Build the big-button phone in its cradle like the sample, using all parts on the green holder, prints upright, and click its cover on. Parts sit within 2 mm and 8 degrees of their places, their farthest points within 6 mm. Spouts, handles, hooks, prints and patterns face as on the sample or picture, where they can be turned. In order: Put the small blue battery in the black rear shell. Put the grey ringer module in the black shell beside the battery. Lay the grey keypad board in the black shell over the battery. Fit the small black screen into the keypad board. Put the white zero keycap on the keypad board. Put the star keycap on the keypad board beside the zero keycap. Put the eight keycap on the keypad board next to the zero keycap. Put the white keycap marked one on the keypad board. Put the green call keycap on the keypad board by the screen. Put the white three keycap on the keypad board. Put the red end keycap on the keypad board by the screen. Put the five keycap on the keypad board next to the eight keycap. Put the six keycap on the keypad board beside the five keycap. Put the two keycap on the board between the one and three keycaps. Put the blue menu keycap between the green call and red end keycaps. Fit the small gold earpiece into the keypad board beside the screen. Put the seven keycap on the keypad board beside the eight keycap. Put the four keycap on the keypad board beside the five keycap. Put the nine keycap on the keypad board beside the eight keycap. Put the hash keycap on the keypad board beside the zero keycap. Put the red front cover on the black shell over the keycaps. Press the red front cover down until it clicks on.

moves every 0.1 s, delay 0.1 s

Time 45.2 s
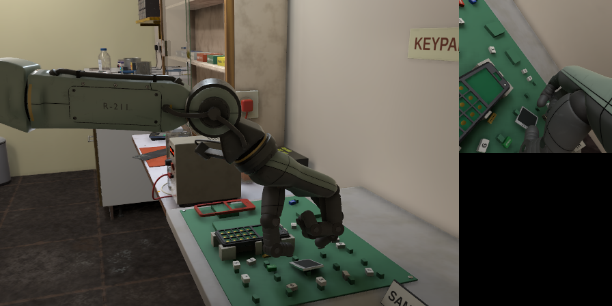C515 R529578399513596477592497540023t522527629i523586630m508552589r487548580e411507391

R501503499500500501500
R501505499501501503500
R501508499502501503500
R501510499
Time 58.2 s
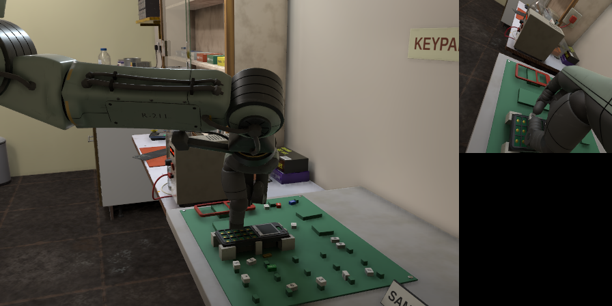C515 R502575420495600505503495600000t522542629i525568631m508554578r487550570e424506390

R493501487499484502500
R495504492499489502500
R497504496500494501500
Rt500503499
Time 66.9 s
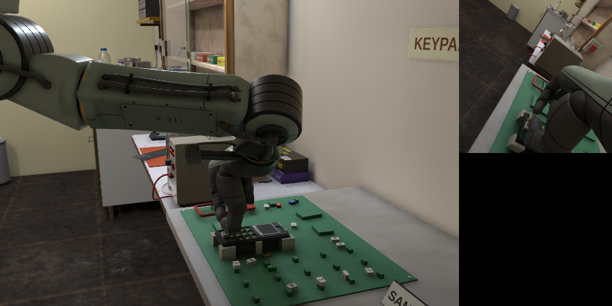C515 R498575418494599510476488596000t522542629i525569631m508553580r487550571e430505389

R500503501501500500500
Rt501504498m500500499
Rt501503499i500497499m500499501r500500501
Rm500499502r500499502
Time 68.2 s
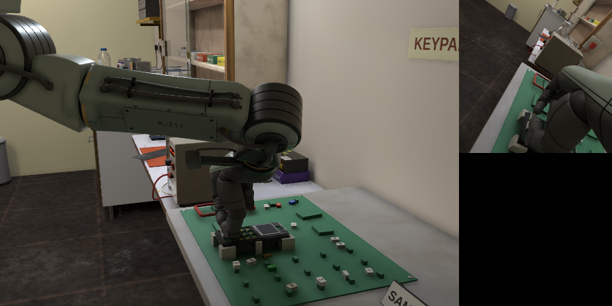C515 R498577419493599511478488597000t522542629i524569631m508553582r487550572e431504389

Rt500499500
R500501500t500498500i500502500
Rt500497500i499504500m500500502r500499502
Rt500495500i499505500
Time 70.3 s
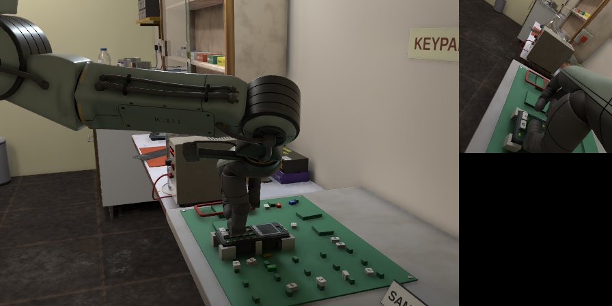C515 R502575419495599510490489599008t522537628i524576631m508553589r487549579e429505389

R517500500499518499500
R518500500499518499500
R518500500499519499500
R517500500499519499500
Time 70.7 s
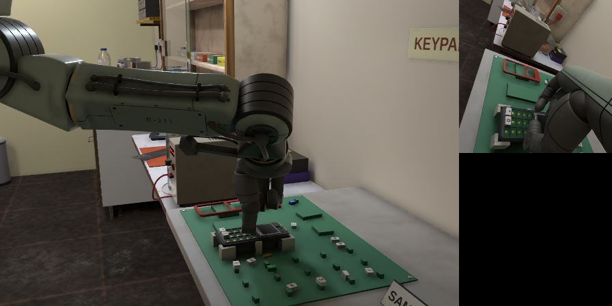C515 R510574419498599510518491598008t522537628i524576631m508553589r487549579e427505389

R517500500499518499500
R517500500499518499500
R517500501499518499500
R517500501498518499500
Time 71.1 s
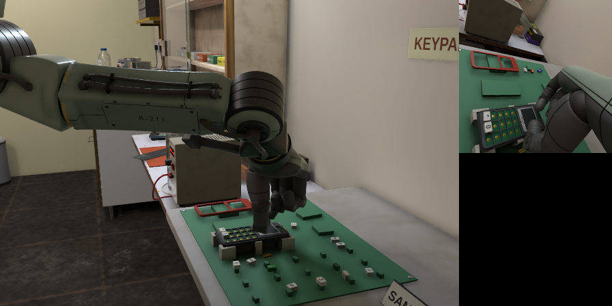C515 R518575419501600509545492589008t522537628i524576631m508553589r487549579e424506389

R518500500498518499500
R518500500499519500500
R517500500499519500500
R517500501499518499500
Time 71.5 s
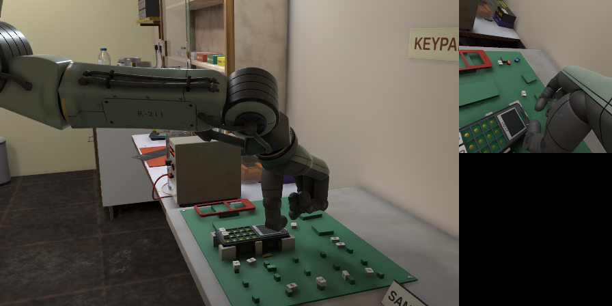C515 R526575419502600506568494573008t522537628i524576631m508553589r487549579e423506390

R517500501499518500500
R517500501499518500500
R518500500498518500500
R518500500498518500500
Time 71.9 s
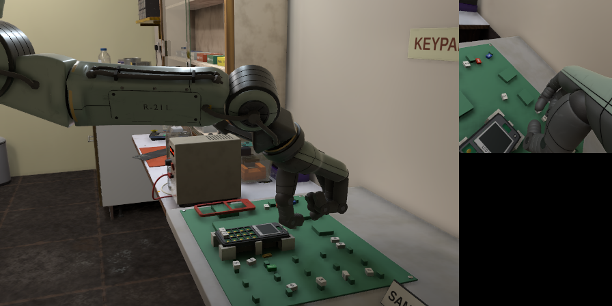C515 R533575419503600504586495552008t522537628i524576631m508553589r487549579e423506391

R518499501499519500500
R518501501499519500500
R517504500499518500500
R514507500499515500500
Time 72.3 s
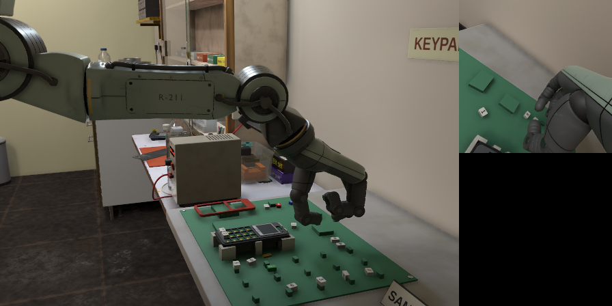C515 R541575419503600501597497525008t522537628i524576631m508553589r487549579e427505393

R510509500499510500500
R505508501500505500500
hold
hold
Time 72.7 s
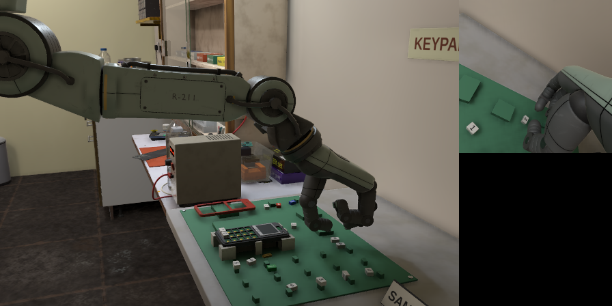C515 R545578419503600501599497513008t522537628i524576631m508553589r487549579e432504395

hold
hold
R500503502
R500506504500499500500
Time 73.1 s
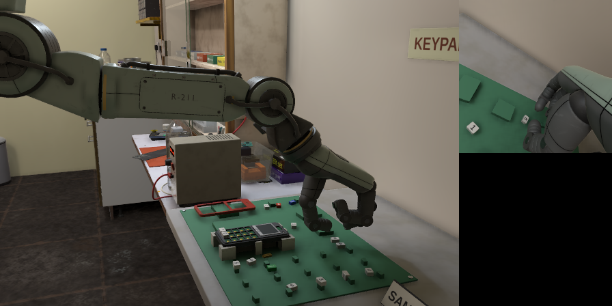C515 R545578419503600501599497513008t522537628i524576631m508553589r487549579e431504395

R500509503
R499510502
R499509501
R500508500
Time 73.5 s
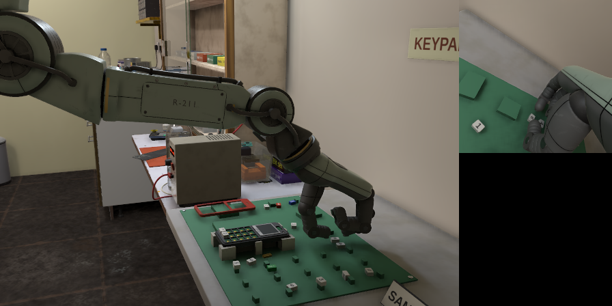C515 R545582420503600500599497514008t522537628i524576631m508553589r487549579e432504395

hold
hold
hold
R500500500t500503500i500496500
Rt500505500i500495500
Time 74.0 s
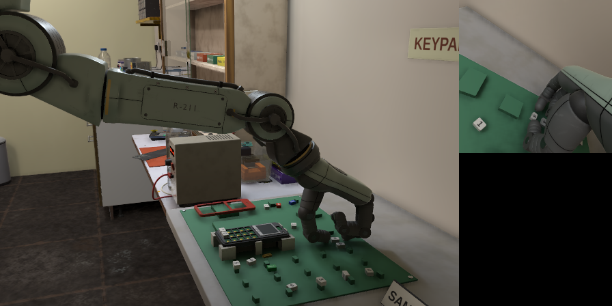C515 R545584420503600501599497514008t522537628i524576631m508553589r487549579e433504395

Ri500495500
Ri500495500
Rt500502500i500495500
Rt500498500i500499500
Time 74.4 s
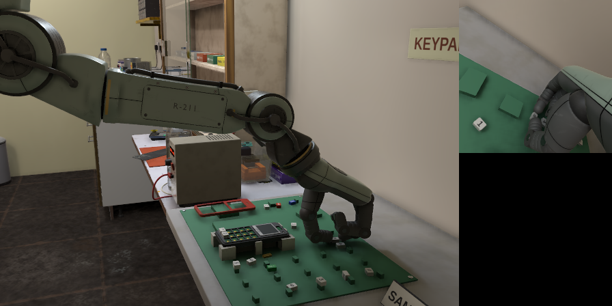C515 R545584420503600501599497514001t522542629i524570631m508553589r487549579e433504395

Rt501500499i501498498r500500499
Rt501502498i501497497m500500496r500500496
R500500500t501504498i501496498
R500498500t500504499m500500496r500500496
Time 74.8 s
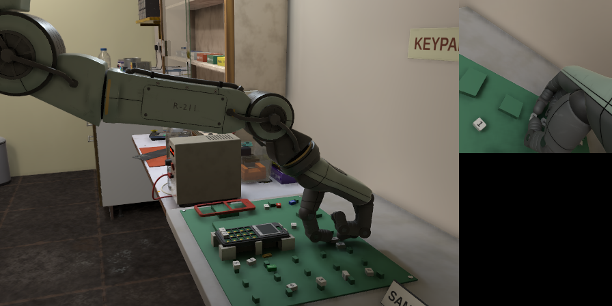C515 R545584420503600501599497514000t522541628i525568630m508553588r487549578e433504395

R500496500m500500496r500500497
R500495500m500500496r500500497
R499495500m500500496r500501497
R500495500m500500496r500501497
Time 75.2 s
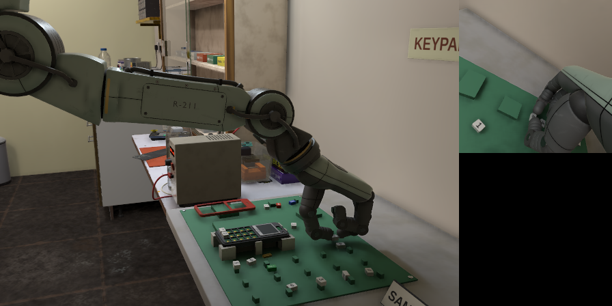C515 R545582420503600501599497514000t522541629i525568630m508553582r487549573e433504395

R500496500
Rm500501498r500501498
hold
hold
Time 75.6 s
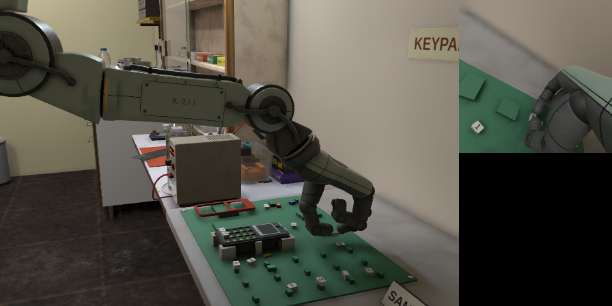C515 R545581420503600501599497514000t522541629i525568630m508553578r487550570e432504395

R498495500500498500500
R496489500500496500500
R491486499500490500500
R487486498500485500500
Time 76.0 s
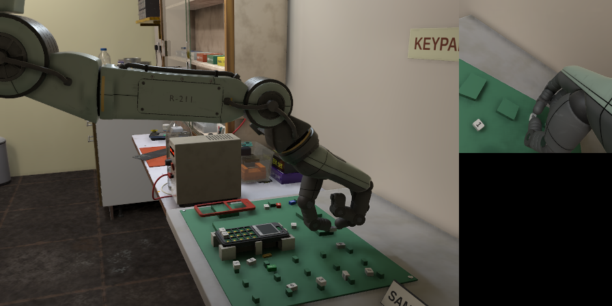C515 R544578420503600501598497518000t522541629i525568630m508554578r487551569e431504394

R484490498500482500500
R483495498500481501500
R483498498501481501500
R483500498501482501500
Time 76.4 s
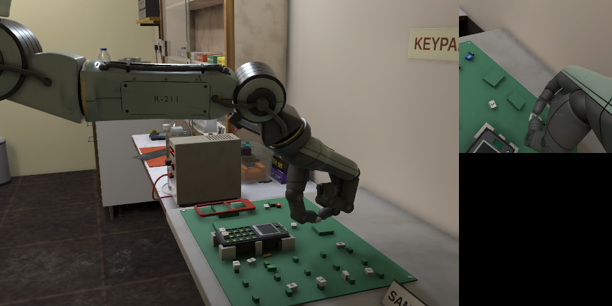C515 R537574419503600501590497544000t522541629i525568630m508554578r487551569e426505392

R483500498500482500500
R483500498500481500500
R483500498500481501500
R484500499500481501500
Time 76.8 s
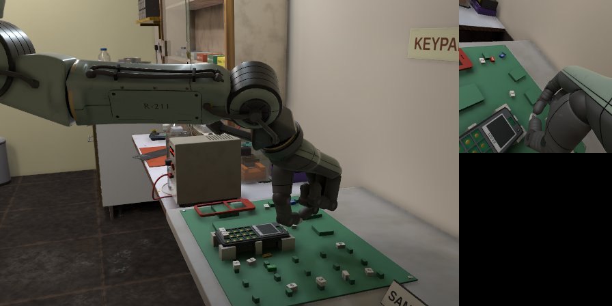C515 R529574419502600502573497568000t522541629i525568630m508554578r487551569e424506391

R484500499501481501500
R483500498501481501500
R483500498500482501500
R483501498500482501500
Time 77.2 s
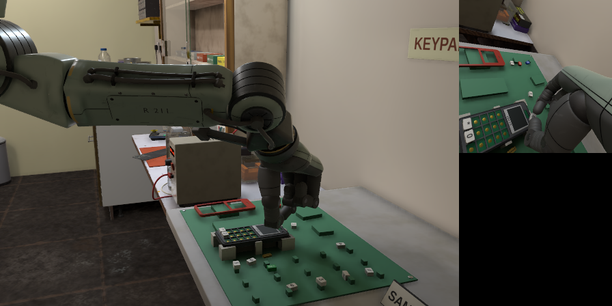C515 R521574418501600503551496586000t522541629i525568630m508554578r487551569e424506390

R484500498500481501500
R484500498500481501500
R483500499500481501500
R483501498500481501500
